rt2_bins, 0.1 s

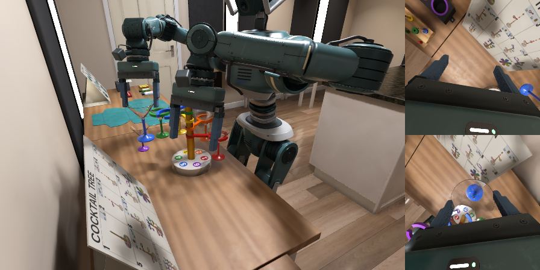R 528 87 342, 13 22 -97, 85 -52 0, 86. L 469 343 324, 22 13 -97, 50 -86 0, 100. Base. Camera 644 764 566, -38 -80 -46, -90 44 -2

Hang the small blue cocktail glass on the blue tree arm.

0 119 128 130 128 128 129 66 129 142 127 128 128 128 23 128 128 128
